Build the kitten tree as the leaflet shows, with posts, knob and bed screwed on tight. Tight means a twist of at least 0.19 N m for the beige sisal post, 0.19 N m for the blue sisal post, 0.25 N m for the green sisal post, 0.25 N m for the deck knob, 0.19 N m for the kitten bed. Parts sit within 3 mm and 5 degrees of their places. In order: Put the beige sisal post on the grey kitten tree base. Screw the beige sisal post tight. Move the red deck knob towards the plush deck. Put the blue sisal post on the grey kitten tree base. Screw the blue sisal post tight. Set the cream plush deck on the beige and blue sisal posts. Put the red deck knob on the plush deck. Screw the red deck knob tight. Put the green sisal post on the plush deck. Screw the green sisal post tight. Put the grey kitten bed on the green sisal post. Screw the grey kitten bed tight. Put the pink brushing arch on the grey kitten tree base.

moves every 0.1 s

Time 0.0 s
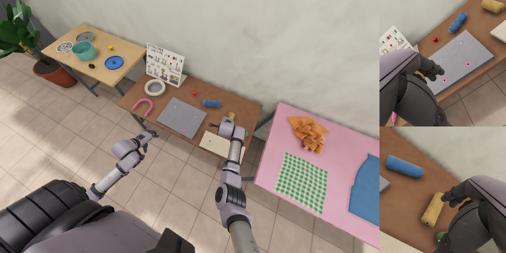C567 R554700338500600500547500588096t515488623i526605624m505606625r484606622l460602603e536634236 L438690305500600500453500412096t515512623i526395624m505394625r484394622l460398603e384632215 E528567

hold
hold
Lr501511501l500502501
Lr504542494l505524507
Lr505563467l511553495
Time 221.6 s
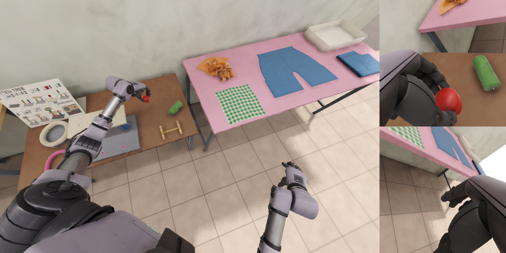C567 R621677259524597505543485589096t515488623i526605624m505606625r484606622l460602603e558647167 L426671376506599490454494412032t515477624i523430625m505430625r488458556l472461551e393626281 E528567

B498501513
B499502514
B498505529
B496508547
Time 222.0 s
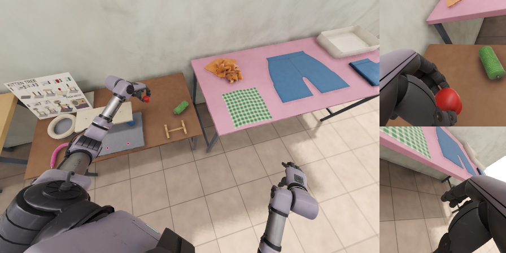C567 R622676259525597505543485589096t515488623i526605624m505606625r484606622l460602603e558647167 L426671376506599490454494412032t515477624i523430625m505430625r488458556l472461551e393626281 E528567

B494510559
B494510563
B495509555
B496507544
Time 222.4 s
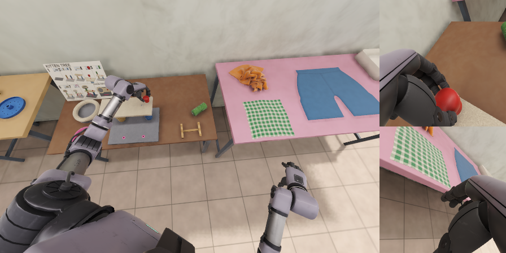C567 R621677259524597505543485589096t515488623i526605624m505606625r484606622l460602603e558647167 L426670377506599490454494412032t515477624i523430625m505430625r488458556l472461551e393626281 E528567

B498504525
hold
hold
hold
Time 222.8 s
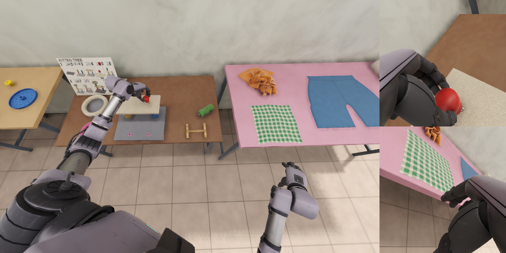C567 R621677259524597505543485589096t515488623i526605624m505606625r484606622l460602603e558647167 L426671377506599490454494412032t515477624i523430625m505430625r488458556l472461551e393626281 E528567

Lt506462485r500499499l500499500
hold
hold
hold
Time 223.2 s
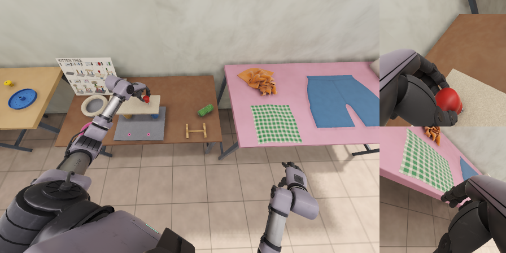C567 R621677259524597505543485589096t515488623i526605624m505606625r484606622l460602603e558647167 L426671377506599490454494412032t516477624i523430625m505431625r488457555l472460551e393626281 E528567

L500505499502500499500
L501510498505501499500
L501513498504501499500
L501514499503500499500
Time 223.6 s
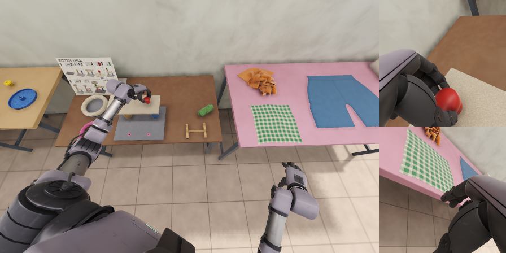C567 R621677259524597505543485589096t515488623i526605624m505606625r484606622l460602603e558647167 L426674376507600494453498412032t516477624i523430625m505431625r488457555l472460551e393627279 E528567

L500509500
L500503500
hold
hold
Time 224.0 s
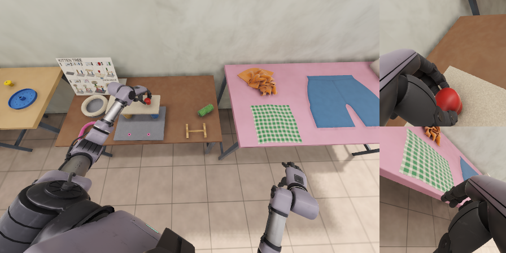C567 R621677259524597505543485589096t515488623i526605624m505606625r484606622l460602603e558647167 L426676376508600495453500412032t516477624i523430625m505431625r488457555l472460551e393628278 E528567

hold
hold
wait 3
L500501500500501501500
hold
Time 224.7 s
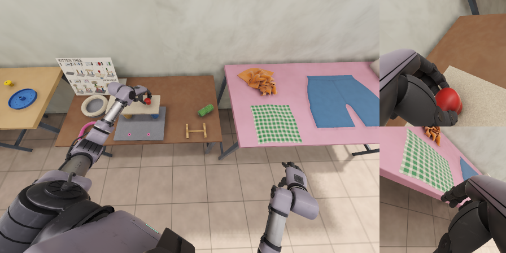C567 R621677259524597505543485589096t515488623i526605624m505606625r484606622l460602603e558647167 L426677376507600495453499412032t516477624i523430625m505431625r488457555l472460551e393628278 E528567

L501502499
L500502499
L500503500
L500503501
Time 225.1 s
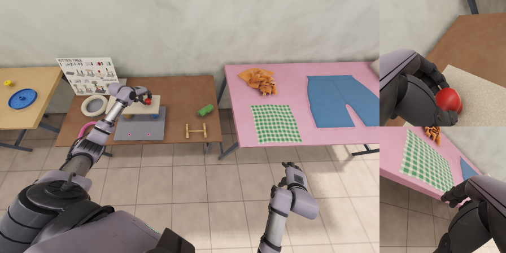C567 R621677259524597505543485589096t515488623i526605624m505606625r484606622l460602603e558647167 L427678376507600495452499412032t516477624i523430625m505431625r488457555l472460551e394629278 E528567

L500503500
L500502500
hold
L500502500
hold
Lt503462485m500518493
hold
L500500500
L499498500
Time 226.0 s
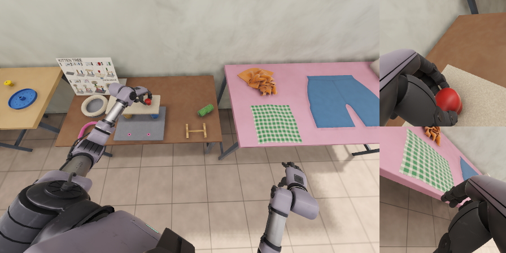C567 R621677259524597505543485589096t515488623i526605624m505606625r484606622l460602603e558647167 L427678376507600495453499412032t516477624i523430625m505431625r488457555l472460551e394629278 E528567

L499497501
L500496501
hold
L500496501
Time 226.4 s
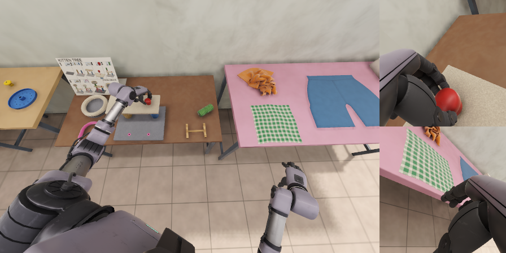C567 R621677259524597505543485589096t515488623i526605624m505606625r484606622l460602603e558647167 L427677376507600496453499412032t515477624i523430625m505431625r488457555l472460551e394629278 E528567

hold
L500500499500500500500
hold
hold
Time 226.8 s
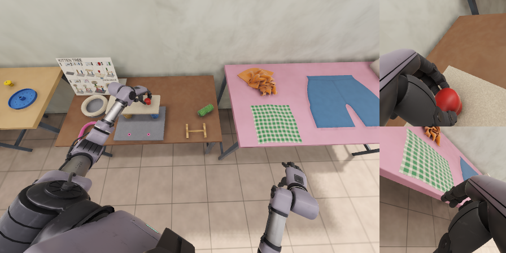C567 R621677259524597505543485589096t515488623i526605624m505606625r484606622l460602603e558647167 L427677376507600496453499412032t515477624i523430625m505431625r488457555l472460551e393628278 E528567

L499501500502500500500
L499502500503500501500
hold
hold
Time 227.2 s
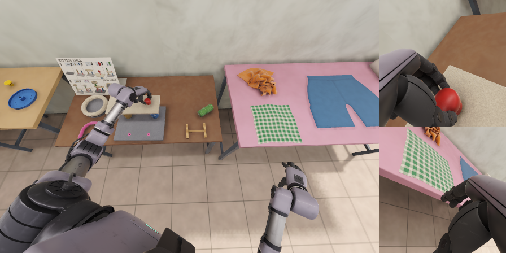C567 R621677259524597505543485589096t515488623i526605624m505606625r484606622l460602603e558647167 L426677376506600498453501412032t515477624i523430625m505431625r488457555l472460551e393629277 E528567

hold
hold
L500501499500499499500
L500502499499499499500
L500503500
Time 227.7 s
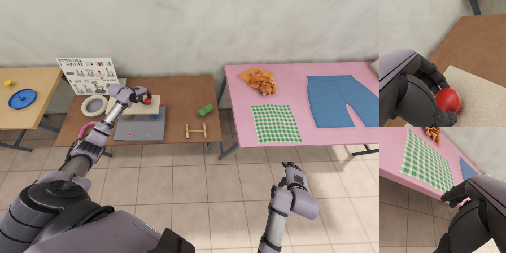C567 R621677259524597505543485589096t515488623i526605624m505606625r484606622l460602603e558647167 L426677376507600498453501412032t515477624i523430625m505431625r488457555l472460551e393629277 E528567

L500504500
L500506499
L501507499
hold
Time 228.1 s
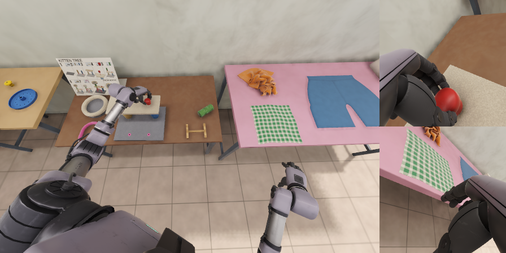C567 R621677259524597505543485589096t515488623i526605624m505606625r484606622l460602603e558647167 L426678376507600498453501412032t515477624i523430625m505431625r488457555l472460551e393629277 E528567

hold
L501504498
L501501498
L501499498
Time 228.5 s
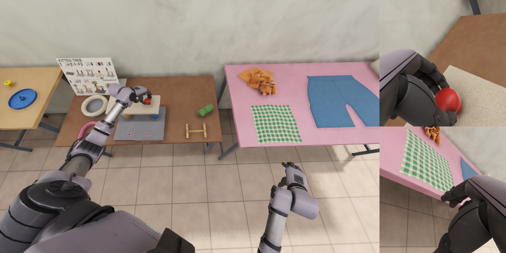C567 R621677259524597505543485589096t515488623i526605624m505606625r484606622l460602603e558647167 L426677376507600497453501412032t515477624i523430625m505431625r488457555l472460551e393629277 E528567

L500497498
hold
hold
hold
hold
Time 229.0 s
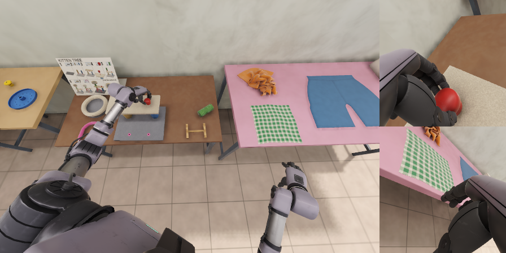C567 R621677259524597505543485589096t515488623i526605624m505606625r484606622l460602603e558647167 L426677376507600497453501412032t515477624i523430625m505431625r488457555l472460551e392628277 E528567

L501501501500500501500
L501501502501501501500
L501501501
L500502500500500501500
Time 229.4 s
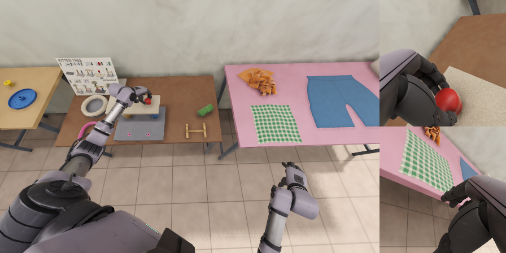C567 R621677259524597505543485589096t515488623i526605624m505606625r484606622l460602603e558647167 L427677376506600498453501412032t515477624i523430625m505431625r488457555l472460551e393629277 E528567

L500503500t506462485
L500503500
L500504500
L500505499
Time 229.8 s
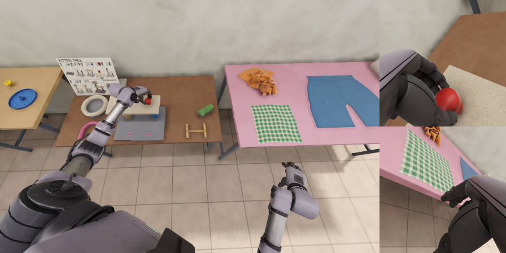C567 R621677259524597505543485589096t515488623i526605624m505606625r484606622l460602603e558647167 L427677376505600498453501412032t516477624i523430625m505431625r488457555l472460551e394629277 E528567

hold
hold
L500502499
L501500499
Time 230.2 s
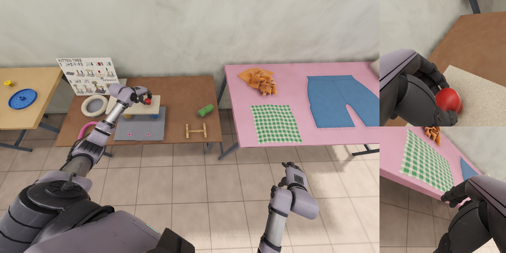C567 R621677259524597505543485589096t515488623i526605624m505606625r484606622l460602603e558647167 L427677376505600498453501412032t516477624i523430625m505431625r488457555l472460551e394629277 E528567

L501498499
L501497499
L500497499
hold
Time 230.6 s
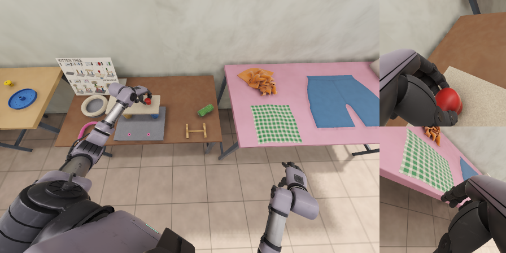C567 R621677259524597505543485589096t515488623i526605624m505606625r484606622l460602603e558647167 L427676376505600498453501412032t516477624i523430625m505431625r488457555l472460551e393629277 E528567

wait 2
L500501500
L499502500500500499500
L499503500
L499504500
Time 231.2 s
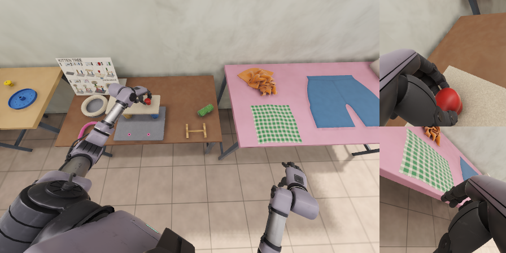C567 R621677259524597505543485589096t515488623i526605624m505606625r484606622l460602603e558647167 L427677376506600498453501412032t516477624i523430625m505431625r488457555l472460551e393629277 E528567

L501504500
L501503500
hold
hold
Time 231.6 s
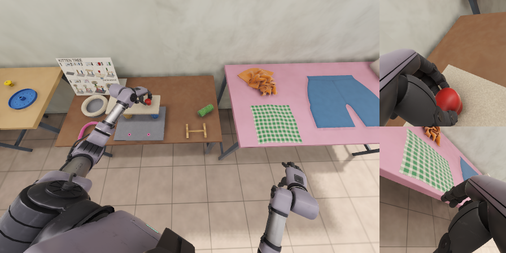C567 R621677259524597505543485589096t515488623i526605624m505606625r484606622l460602603e558647167 L427678376506600498453501412032t516477624i523430625m505431625r488457555l472460551e394629277 E528567

L500501500500504500500
L500501500500509500500t503462485
L500501500500515500500
L500501500501521500500
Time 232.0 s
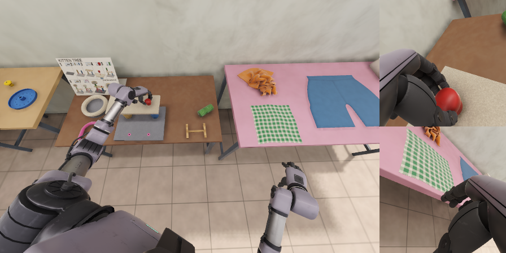C567 R621677259524597505543485589096t515488623i526605624m505606625r484606622l460602603e558647167 L427678376506600497442501418032t515477624i523430625m505431625r488457555l472460551e393628279 E528567

L500501500500526500500
L499501501500529500500
L499501501500529500500
L499502501500529500500
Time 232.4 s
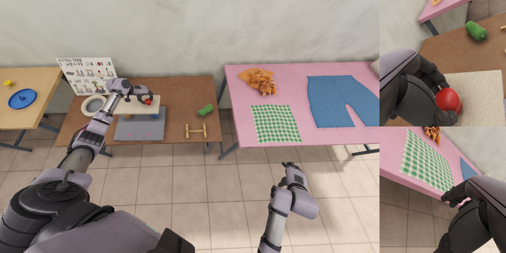C567 R621677259524597505543485589096t515488623i526605624m505606625r484606622l460602603e558647167 L427678376504600495415501447032t515477624i523430625m505431625r488457555l472460551e397623287 E528567

L499502501500530500500
L499502501500530500500
L499501501500526500500
L499501501500520501500
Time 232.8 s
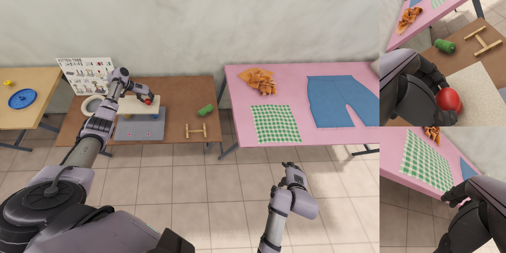C567 R621677259525597505543485589096t515488623i526605624m505606625r484606622l460602603e558647167 L427678376503600494401502486032t516477624i523429625m505431625r488457555l472460551e409617300 E528567

L499501501500511501500
L499501501500504500500
hold
hold
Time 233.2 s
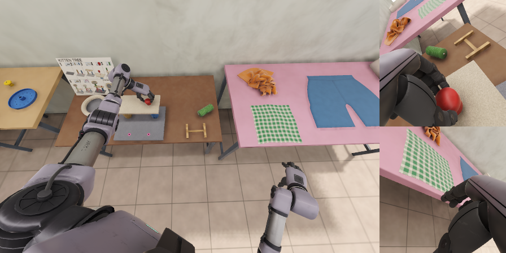C567 R621677259524597505543485589096t515488623i526605624m505606625r484606622l460602603e558647167 L427678376502600494400502497032t516477624i523429625m505431625r488457555l472460551e413613305 E528567

L499499501
L499497501
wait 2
Lt502471491i499516496m500515495
Lt500490498i500505499m500505498
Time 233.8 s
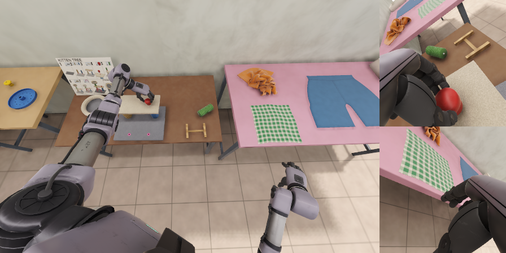C567 R621677259524597505543485589096t515488623i526605624m505606625r484606622l460602603e558647167 L427678376502600494400501497032t516477624i523429625m505430626r488457555l472460551e413613304 E528567

L499498501500499500500t500501500i500499500m500500499
Lm500499500
L499499501500499501500
Lt500501500i500500499m500499500
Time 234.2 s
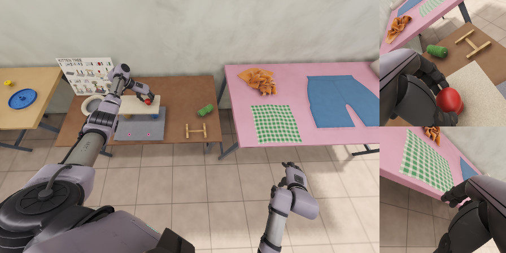C567 R621677259524597505543485589096t515488623i526605624m505606625r484606622l460602603e558647167 L427677376501600494400501495036t515479624i523427626m505428626r488457555l472460551e412614304 E528567

L500500500500499500500t500503500i500498500m500498500
Lt500507500i501494500m500494500r500501503l500501502
L500501500500499500500t500508500i501490500m500492500r500501505l500501504
L500501500500499500500t500509500i501490500m500491499r500501505l500501504
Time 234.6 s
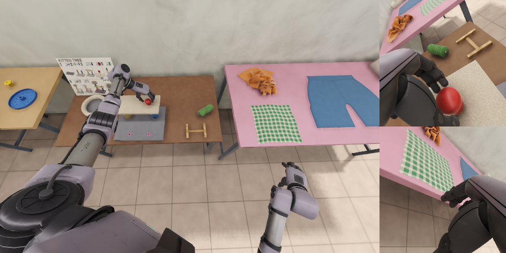C567 R621677259524597505543485589096t515488623i526605624m505606625r484606622l460602603e558647167 L427677376501600494400501494051t515486624i524419625m505421626r488458559l472461554e412614303 E528567

L500501499500498500500i500495500r500501505l500501505
L500501499500496500500t500503500i500499500m500497500r500501505l500501504
L500502499500492501500i500501500r500502504l500501504
L500503500500486501500r500501503
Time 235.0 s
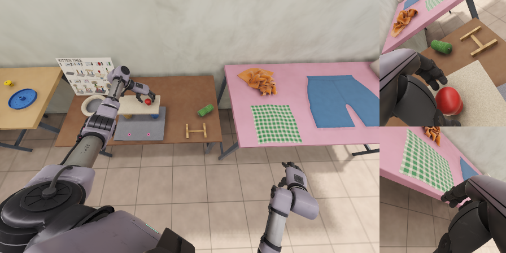C567 R621677259524597505543485589096t515488623i526605624m505606625r484606622l460602603e558647167 L427678376501600494401500484059t515490624i524416625m505416625r489460565l473462559e409617301 E528567

L500503500499475502500
L500501500499465503500
L501500499499459503500
L502501499498455502500
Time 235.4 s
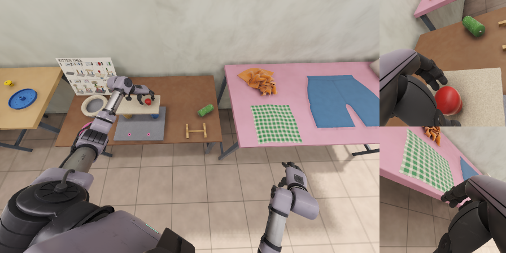C567 R621677259524597505543485589096t515488623i526605624m505606625r484606622l460602603e558647167 L427678376500600492423494436059t515490624i524416625m505417625r489460566l473462560e399624288 E528567

L501501500498454501500
L501500501498455501500
L500500501497454501500
L500501501496453501500
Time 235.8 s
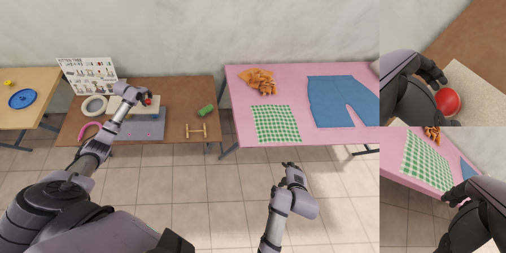C567 R621677259524597505543485589096t515488623i526605624m505606625r484606622l460602603e558647167 L427678376506599489480490402059t515490624i524416625m505417625r489460566l473462560e400632279 E528567

L500501501496454501500
L500501501497454501500
L499501500496454500500
L499501500496453499500
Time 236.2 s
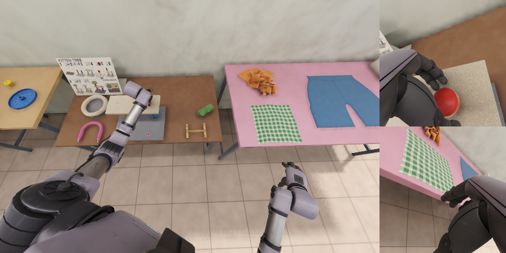C567 R621677259524597505543485589096t515488623i526605624m505606625r484606622l460602603e558647167 L427679376515598490547484413059t515490624i524416625m505417625r489460566l473462560e412637279 E528567

L499500500497455500500
L500500499498454500500
L500500498499453500500
L500500498499454501500
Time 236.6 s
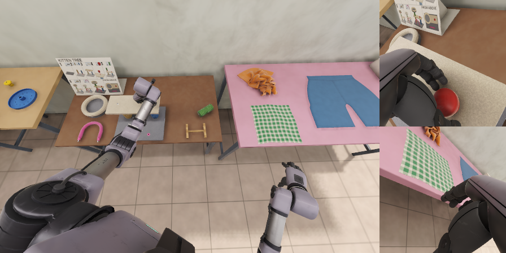C567 R621677259525597505543485589096t515488623i526605624m505606625r484606622l460602603e558647167 L427679376520598501591482462059t515490624i524416625m505417625r489460566l473462560e425636284 E528567

L501500499499454501500
L501500499499453501500
L501500498499455501500
L501500498499457500500
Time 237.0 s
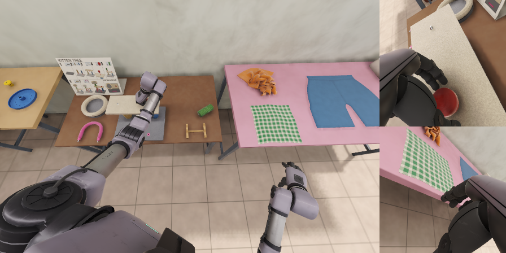C567 R621677259524597505543485589096t515488623i526605624m505606625r484606622l460602603e558647167 L427679376515598512595482527059t515490624i524416625m505417625r489460566l473462560e435630294 E528567

L502500499499462500500
L501499499499469500500
L501499499499482500500
hold
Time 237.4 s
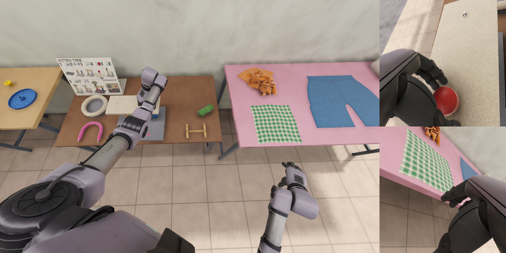C567 R621677259524597505543485589096t515488623i526605624m505606625r484606622l460602603e558647167 L427679376510598516578482560059t515490624i524416625m505417625r489460566l473462560e440621302 E528567

hold
hold
Lt500498500i500502500m500502500
Lt500494500i500505500m500505500
L500500500500501500500m500505500
